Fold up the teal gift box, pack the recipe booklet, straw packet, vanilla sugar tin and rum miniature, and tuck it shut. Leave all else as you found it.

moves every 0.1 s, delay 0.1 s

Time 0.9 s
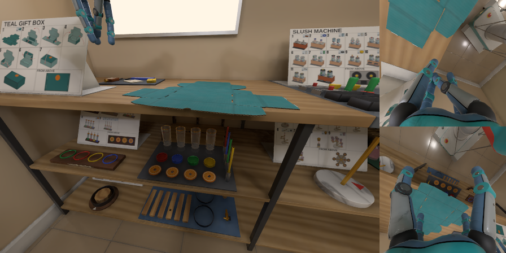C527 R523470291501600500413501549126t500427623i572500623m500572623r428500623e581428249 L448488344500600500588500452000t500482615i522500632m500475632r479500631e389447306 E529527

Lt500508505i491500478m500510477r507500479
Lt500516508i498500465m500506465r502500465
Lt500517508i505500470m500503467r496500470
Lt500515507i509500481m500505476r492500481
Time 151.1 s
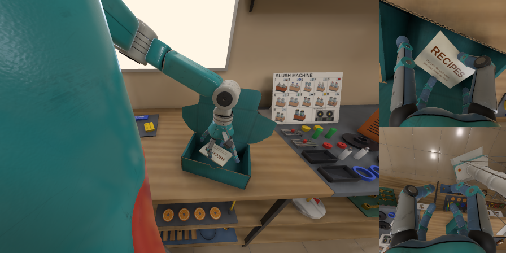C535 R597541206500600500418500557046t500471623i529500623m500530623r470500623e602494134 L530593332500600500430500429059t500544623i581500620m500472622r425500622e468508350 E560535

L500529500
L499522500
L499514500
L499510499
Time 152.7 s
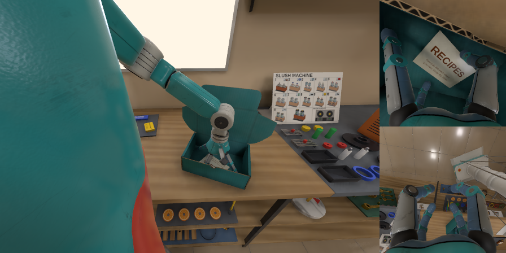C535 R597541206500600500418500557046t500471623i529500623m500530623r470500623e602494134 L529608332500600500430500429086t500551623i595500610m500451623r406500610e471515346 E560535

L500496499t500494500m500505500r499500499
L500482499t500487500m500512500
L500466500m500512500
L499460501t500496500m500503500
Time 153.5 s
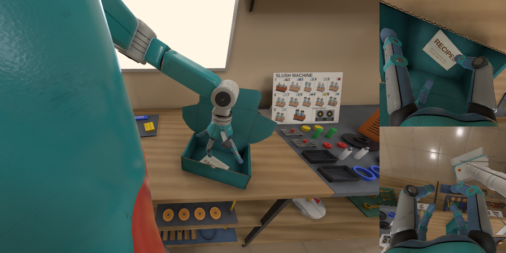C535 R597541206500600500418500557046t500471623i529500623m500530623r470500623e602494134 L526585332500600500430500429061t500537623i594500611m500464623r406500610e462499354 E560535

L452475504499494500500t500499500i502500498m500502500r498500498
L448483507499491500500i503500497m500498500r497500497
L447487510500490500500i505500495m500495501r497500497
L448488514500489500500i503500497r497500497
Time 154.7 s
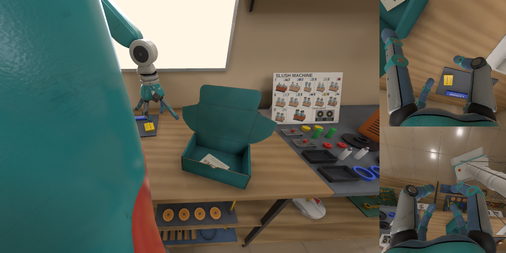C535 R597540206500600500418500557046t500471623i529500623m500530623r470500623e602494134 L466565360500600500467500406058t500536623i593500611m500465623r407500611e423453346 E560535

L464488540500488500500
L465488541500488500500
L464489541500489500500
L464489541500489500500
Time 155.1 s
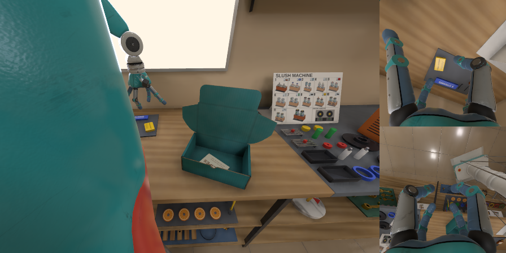C535 R597541206500600500418500557046t500471623i529500623m500530623r470500623e602494134 L451560378500600500484500401058t500536623i593500612m500465623r407500612e422449344 E560535

L465489541500489500500
L466489541500489500500
L466489541500489500500
L465489541500488500500
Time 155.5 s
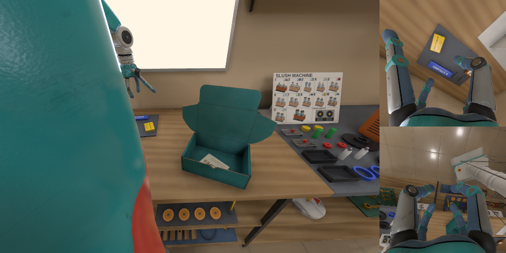C535 R597540206500600500418500557046t500471623i529500623m500530623r470500623e602494134 L436555396500600500501500400058t500536623i593500612m500465623r407500612e422453346 E560535

L466489541500489500500
L469490537500492500500
L473491533501495501500
L478492527
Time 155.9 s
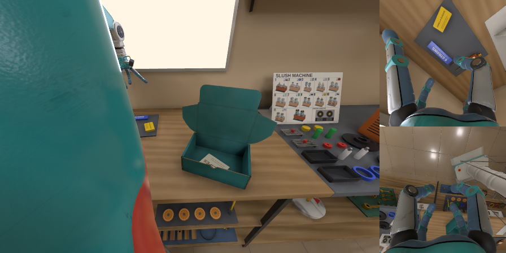C535 R597540206500600500418500557046t500471623i529500623m500530623r470500623e602494134 L422551413500600499515499401058t500536623i593500612m500465623r407500612e424465350 E560535

L487495514500499500500
hold
L499498501
L499498500501500501500
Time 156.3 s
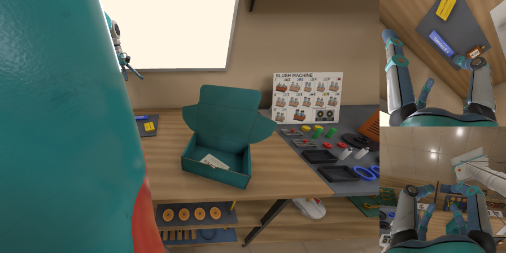C535 R597540206500600500418500557046t500471623i529500623m500530623r470500623e602494134 L417550418500600499516499401058t500536623i593500612m500465623r407500612e426471351 E560535

L500499500
hold
L500500500
R499503500e500504500 L500503500e500504500
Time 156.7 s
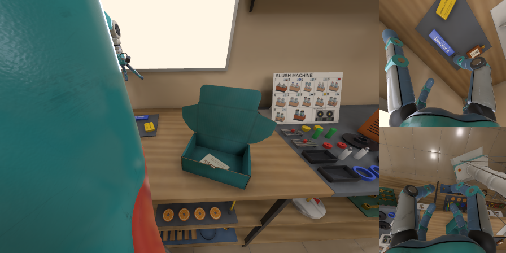C535 R597540206500600500418500557046t500471623i529500623m500530623r470500623e602494134 L417550418500600500516500401058t500536623i593500612m500465623r407500612e426471351 E560535

R499509500e500509500 L500509499e499511499
R500516499e500515500 L499516499e497519499
R500521499e500519499 L499521499e497525499
R500525500e500522500 L499525500e497529499
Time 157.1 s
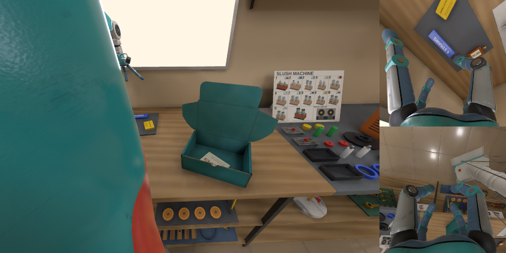C535 R597541206500600500418500557046t500471623i529500623m500530623r470500623e602495134 L417551418500600500516500401058t500536623i593500612m500465623r407500612e425473351 E560535

R500522500e500521500 L499522500e497526499
R499519500e500520500 L499519500e498522499
R499518499e500519500 L499518500e498521499
R499518499e500519500 L500518499e498521499
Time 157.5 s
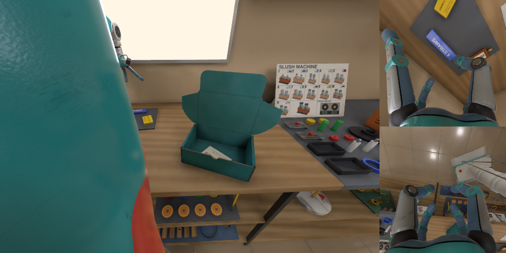C535 R597542207500600500418500557046t500471623i529500623m500530623r470500623e602495134 L417552418500600500516500401058t500536623i593500612m500465623r407500612e424475350 E560535

R500516500e501518500 L499516499e498520499
R500519500e501520500 L499519500e499522499
R500522500e500522500 L500522500e499525500
R499519500e500520500 L500519500e498523499
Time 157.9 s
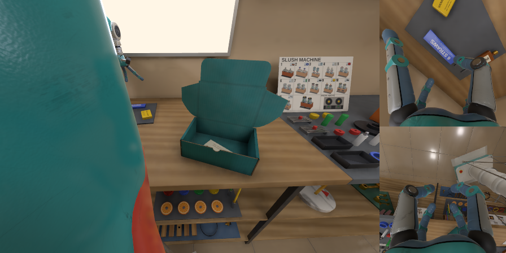C535 R597542206500600500418500557046t500471623i529500623m500530623r470500623e602495134 L417552418500600500516500401058t500536623i593500612m500465623r407500612e423475350 E560535

R499516500e501517500 L499516500e498520499
R500518499e501519500 L499518499e498522499
R500520499e501521500 L500520499e498524499
R500519500e501521500 L500520500e498524499
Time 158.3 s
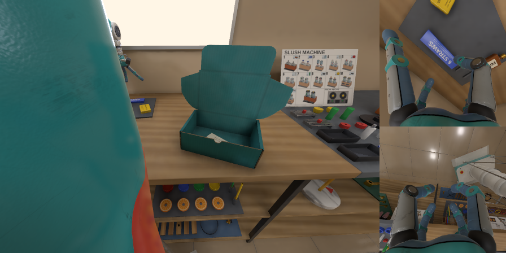C535 R597542206500600500418500557046t500471623i529500623m500530623r470500623e602495134 L417551418500600500516500401058t500536623i593500612m500465623r407500612e422476350 E560535

R499515500e502519501 L500516500e497522499
R499509500e502513500 L499510500e497516498
Le497508499
hold
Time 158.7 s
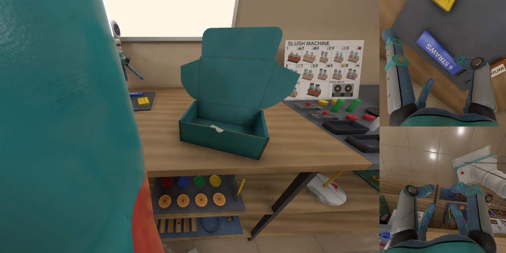C535 R597540206500600500418500557046t500471623i529500623m500530623r470500623e603492134 L417549418500600500516500401058t500536623i593500612m500465623r407500612e421474349 E560535

hold
hold
R500500500
L500501499
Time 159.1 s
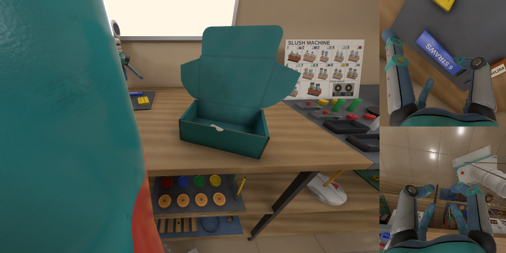C535 R597540206500600500418500557046t500471623i529500623m500530623r470500623e603492134 L417549418500600500516500401058t500536623i593500612m500465623r407500612e421475349 E560535

L502514499500501499500
L503526500
L503530501500501500500
L502526500500501500500
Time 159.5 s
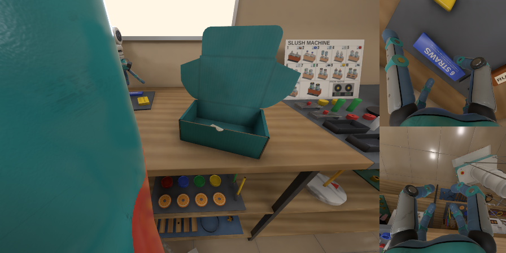C535 R597540206500600500418500557046t500471623i529500623m500530623r470500623e603492134 L418559418500600500515500401058t500536623i593500612m500465623r407500612e423483350 E560535

L501522499500501500500
L500519499
L500511500
L499503500
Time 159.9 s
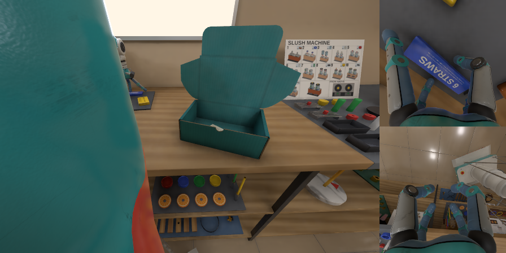C535 R597540206500600500418500557046t500471623i529500623m500530623r470500623e603492134 L419567418501600500514500401058t500536623i593500612m500465623r407500612e427490350 E560535

hold
hold
Lt500497500m500504500
Lt500496500
Lt500496500m500505500
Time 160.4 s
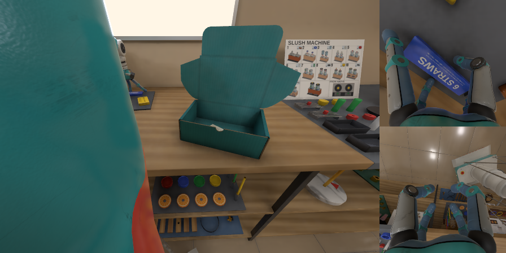C535 R597540206500600500418500557046t500471623i529500623m500530623r470500623e603492134 L419567418500600500514500401053t500534623i593500612m500467623r407500612e427490350 E560535

Lt500496500m500505500
Lt500496500m500504500
Lt500496500m500504500
Lt500496500m500504500
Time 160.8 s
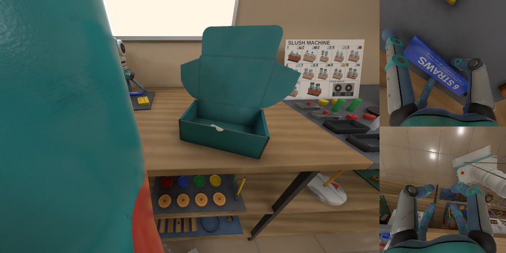C535 R597540206500600500418500557046t500471623i529500623m500530623r470500623e603492134 L419567418500600500514500401044t500529623i593500612m500472623r407500612e427490350 E560535

Lt500496500m500504500
Lt500496500m500504500
Lt500496500m500505500
Lt500498499i503500497m500505498r497500497
Lt500493497i501500499m500513495r499500499
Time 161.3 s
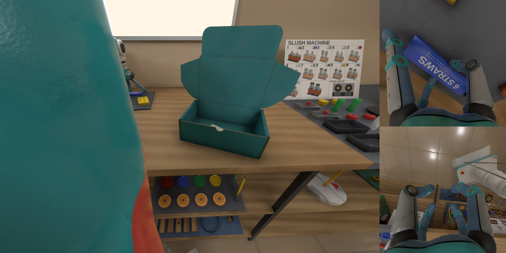C535 R597540206500600500418500557046t500471623i529500623m500530623r470500623e603492134 L418567418500600500514500401038t500525623i593500612m500474624r407500612e427490350 E560535

Lt500488494i498500501m500519491r502500501
Lt500487494i496500503r504500503
Lt500486495i496500503m500519492r504500503
Lt500487495i497500502r502500502
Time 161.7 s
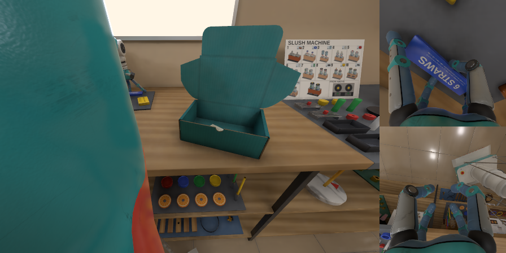C535 R597540206500600500418500557046t500471623i529500623m500530623r470500623e603492134 L418567418500600500514500401035t500524622i587500616m500476622r413500616e427490350 E560535

Lr501500501
hold
hold
L500495500
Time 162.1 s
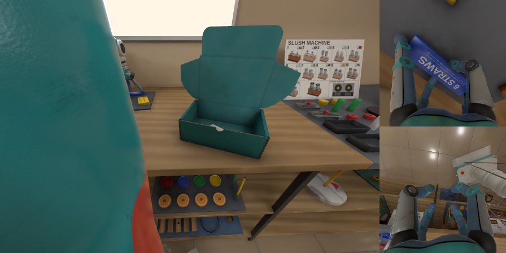C535 R597540206500600500418500557046t500471623i529500623m500530623r470500623e603492134 L419567418500600500514500401034t500524623i583500619m500476623r415500617e427490350 E560535

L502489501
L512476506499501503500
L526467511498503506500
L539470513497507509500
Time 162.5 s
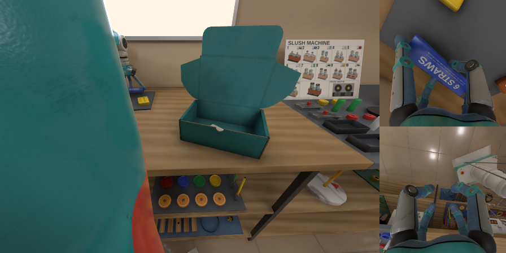C535 R597540206500600500418500557046t500471623i529500623m500530623r470500623e603492134 L424558421496600499512499401034t500524623i582500619m500476623r415500617e429485352 E560535

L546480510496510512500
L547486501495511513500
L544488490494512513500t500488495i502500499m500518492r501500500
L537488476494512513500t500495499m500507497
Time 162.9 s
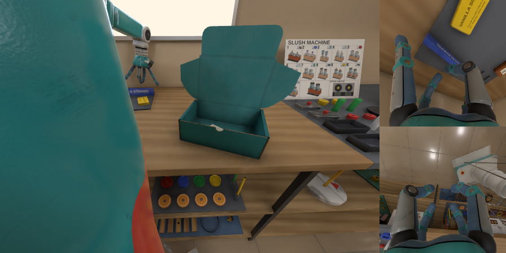C535 R597540206500600500418500557046t500471623i529500623m500530623r470500623e603492134 L443551421477597493496492400005t500512618i582500619m500493616r415500618e440482356 E560535

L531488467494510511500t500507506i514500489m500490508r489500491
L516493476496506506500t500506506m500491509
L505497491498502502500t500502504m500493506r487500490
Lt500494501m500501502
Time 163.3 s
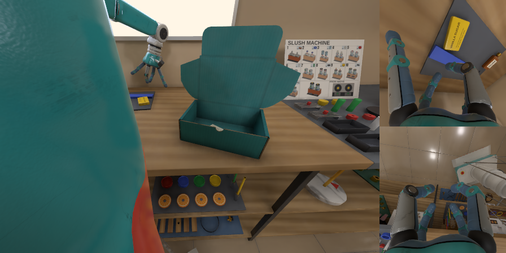C535 R597540206500600500418500557046t500471623i529500623m500530623r470500623e603492134 L452548412465593491488486402016t500516623i592500612m500487623r409500613e437478356 E560535

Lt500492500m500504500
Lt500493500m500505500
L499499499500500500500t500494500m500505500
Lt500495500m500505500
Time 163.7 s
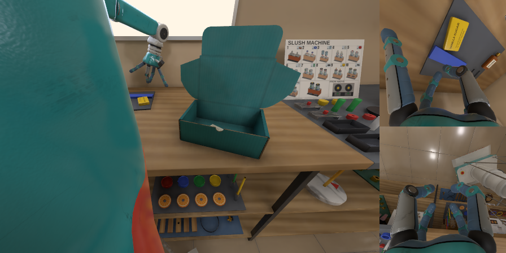C535 R597540206500600500418500557046t500471623i529500623m500530623r470500623e603492134 L452548412465593491488486402003t500507623i594500611m500491623r404500609e438478356 E560535

L495500500501499498500t500507500i503500497m500494500
L483502498503496492500t500517500m500485500
L472505496505494487500t500523500m500476500
L467505496505493485500t500522500i502500498m500477500
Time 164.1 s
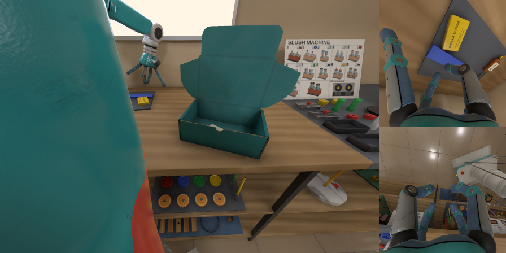C535 R597540206500600500418500557046t500471623i529500623m500530623r470500623e603492134 L445550411475597493491491401027t500521624i594500611m500481623r404500609e430473353 E560535

L467505496505492484500t500515500
L468506497505492484500
L472505497505494487500i502500498
L483502499503496493500
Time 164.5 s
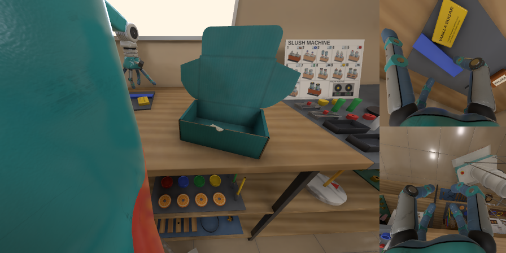C535 R597540206500600500418500557046t500471623i529500623m500530623r470500623e603492134 L432553410498600499501499400057t500535624i593500611m500465623r404500609e421465348 E560535

hold
L500499500500500499500i502500498
L500499499
Li502500498
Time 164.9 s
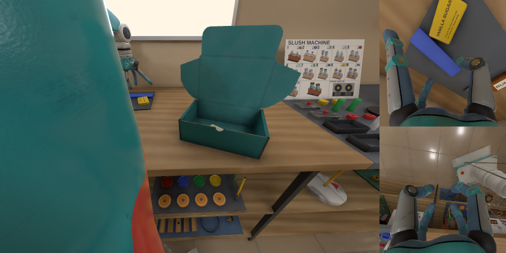C535 R597540206500600500418500557046t500471623i529500623m500530623r470500623e603492134 L431553410500600500502500400058t500536624i592500612m500465623r404500609e421464348 E560535

Li502500498
Li502500498
hold
L500502500
L500512501
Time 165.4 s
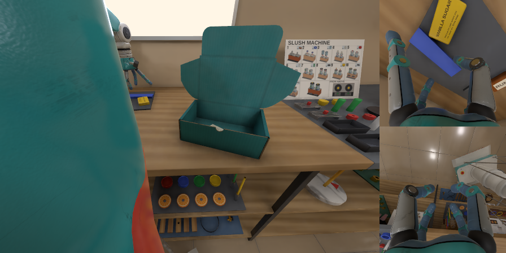C535 R597540206500600500418500557046t500471623i529500623m500530623r470500623e603492134 L431554410500600500502500400058t500536624i590500614m500465623r404500609e421465348 E560535

L501521502500501500500
L501521501
L500517500
L499515500
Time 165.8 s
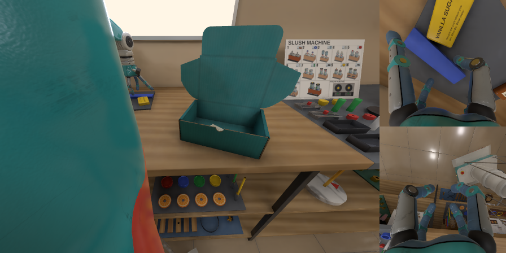C535 R597540206500600500418500557046t500471623i529500623m500530623r470500623e603492134 L432562411500600500501500400058t500536624i590500614m500465623r404500609e421473349 E560535

L500513500
L500507500
hold
hold
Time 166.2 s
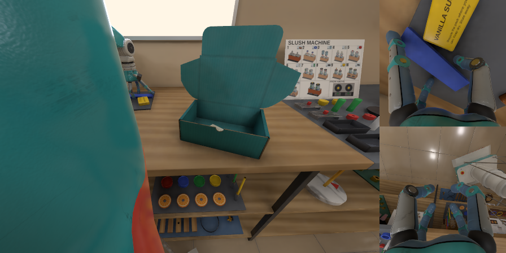C535 R597540206500600500418500557046t500471623i529500623m500530623r470500623e603492134 L432566411500600500501500400058t500536624i590500614m500465623r404500609e421477349 E560535

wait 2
L499500499
L499501499
L500503500
L500503500
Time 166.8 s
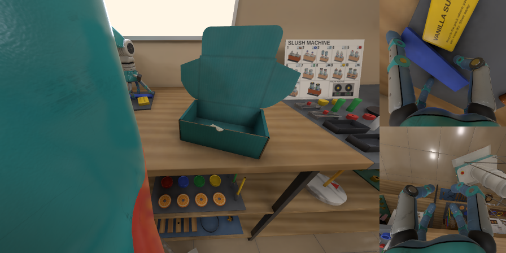C535 R597540206500600500418500557046t500471623i529500623m500530623r470500623e603492134 L432567411500600500501500400058t500536624i590500614m500465623r404500609e421477349 E560535

L500499500i505500496
hold
hold
Li503500497
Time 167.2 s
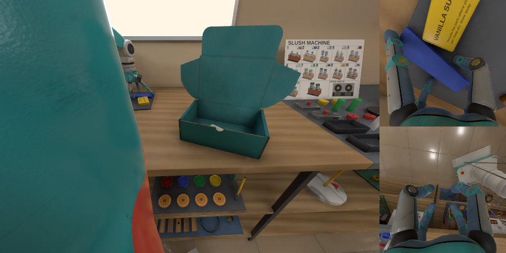C535 R597540206500600500418500557046t500471623i529500623m500530623r470500623e603492134 L432567411500600500501500400058t500536624i593500611m500465623r404500609e421477349 E560535

Li502500498
Li502500498
Lt500497499m500501500
Lt500494499m500505500
L499498499t500494500
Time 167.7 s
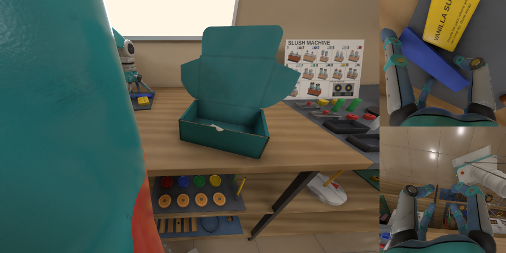C535 R597540206500600500418500557046t500471623i529500623m500530623r470500623e603492134 L432567411500600500501500400054t500533623i594500611m500466623r404500609e421477349 E560535

Lm500505500
L500498500t500496500m500505500
L500498500t500495500m500505500
Lt500495500m500505500
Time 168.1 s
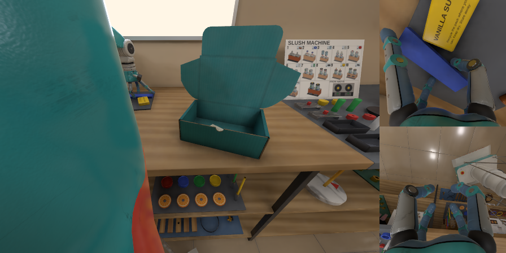C535 R597540206500600500418500557046t500471623i529500623m500530623r470500623e603492134 L432567411500600500501500400042t500527623i594500610m500472623r404500609e421477349 E560535

Lt500495500m500505500
Lt500495500m500505500
Lt500496498m500505498
Lt500491496i499500500m500513495r502500502
Lt500487494i497500503m500520491r505500504
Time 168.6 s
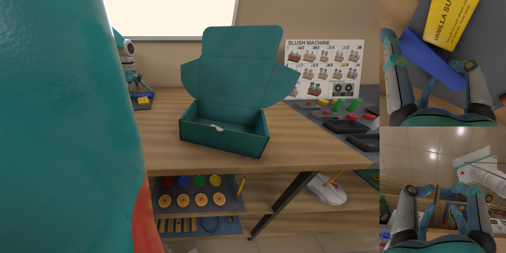C535 R597540206500600500418500557046t500471623i529500623m500530623r470500623e603492134 L432567411500600500501500400036t500524623i594500611m500475623r404500609e421477349 E560535

Lt500487494i495500504m500520491r507500506
Lt500486494i495500504m500520491
Li495500503r505500504
Li496500503r505500504
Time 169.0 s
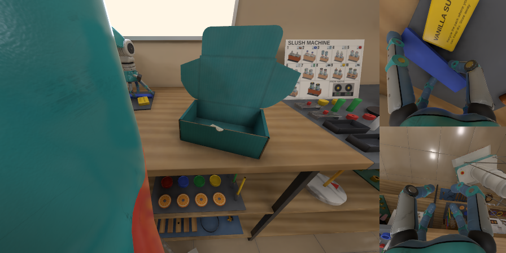C535 R597540206500600500418500557046t500471623i529500623m500530623r470500623e603492134 L432567411500600500501500400034t500523623i588500615m500476623r411500614e421477349 E560535

L500496500i496500502
L500492500i495500503r503500502
L499485499
L500478499i495500503
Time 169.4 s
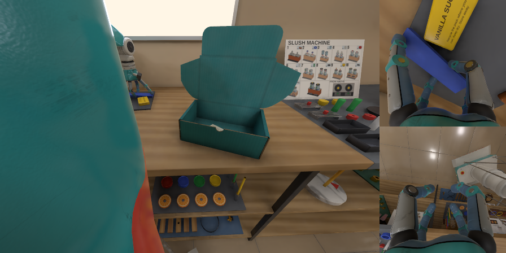C535 R597540206500600500418500557046t500471623i529500623m500530623r470500623e603492134 L432563411500600500501500400034t500523623i583500618m500476623r415500617e421474349 E560535

L513475500499502504500r501500501
L530476500498504510500
L540480496497507513500
L541484491497509515500
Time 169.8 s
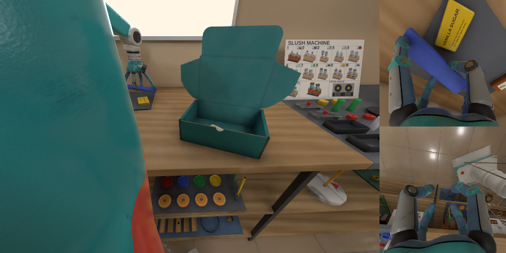C535 R597540206500600500418500557046t500471623i529500623m500530623r470500623e603492134 L442554410488599498495497400034t500523623i580500620m500476623r416500618e425469350 E560535

L536484483496510516500
L531480475495510515500
L525478466495510513500
L520477458495510511500
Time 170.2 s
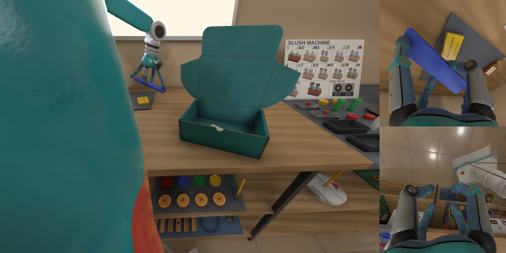C535 R597540206500600500418500557046t500471623i529500623m500530623r470500623e603492134 L456546399465594495482488402034t500523623i580500620m500476623r416500618e429468352 E560535

L516479452495509508500
L514482449495508504500
L512485448495508500500
L512487447495508498500
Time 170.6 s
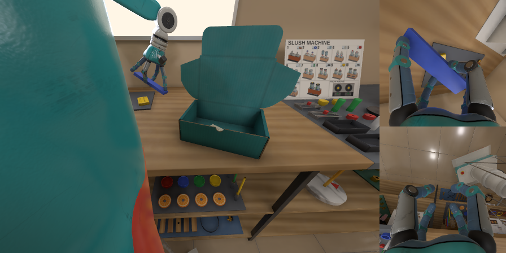C535 R597540206500600500418500557046t500471623i529500623m500530623r470500623e603492134 L462538378458591495470481407034t500523623i580500620m500476623r416500618e427459350 E560535

L514490447496508495500
L517492447497507493500
L521494449497507492500
L527495452497508491500
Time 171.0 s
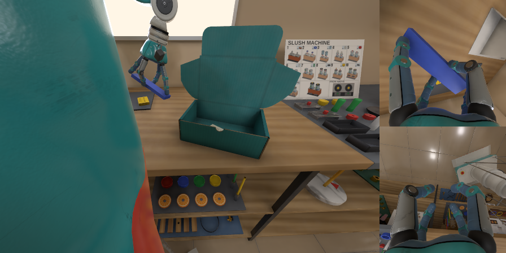C535 R597540206500600500418500557046t500471623i529500623m500530623r470500623e603492134 L470535355465594496457480412034t500523623i580500620m500476623r416500618e426450347 E560535

L533495457498508490500
L538496462498508490500
L543497469499508490500
L547498477499508490500
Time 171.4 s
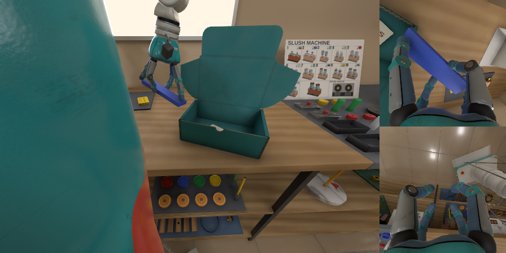C535 R597540206500600500418500557046t500471623i529500623m500530623r470500623e603492134 L487534339479598497444486419034t500523623i580500620m500476623r416500618e430461352 E560535

L551499483500508490500e532547517
L553500488500507491500e541543513
L553501491500507492500e544538509
L553504494500507493500
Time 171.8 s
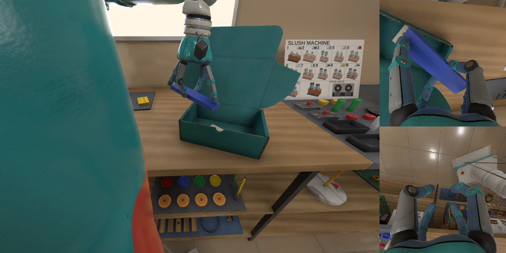C535 R597540206500600500418500557046t500471623i529500623m500530623r470500623e603492134 L510535333492600499433493426034t500523623i580500620m500476623r416500618e446481357 E560535

L550511496501505493500
L546519498501503494500
L530516499501501496500
L511506500
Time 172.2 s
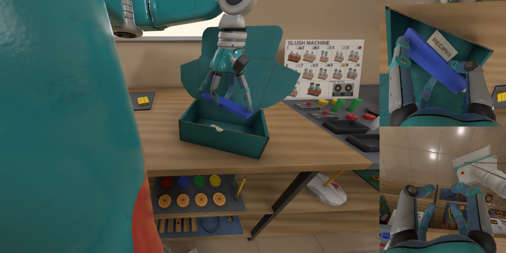C535 R597540206500600500418500557046t500471623i529500623m500530623r470500623e603492134 L529541332499600500429499429034t500523623i580500620m500476623r416500618e462492357 E560535

L501500500
hold
hold
L499508500
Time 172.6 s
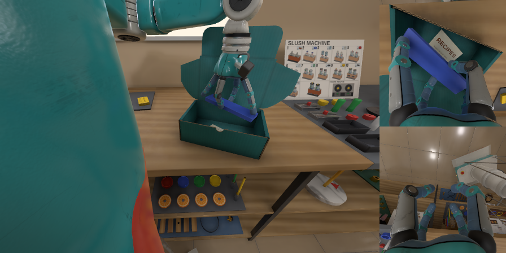C535 R597540206500600500418500557046t500471623i529500623m500530623r470500623e603492134 L530542332500600500429500429034t500523623i580500620m500476623r416500618e462492357 E560535

L499521501
L499529501
L499530501
L499529501
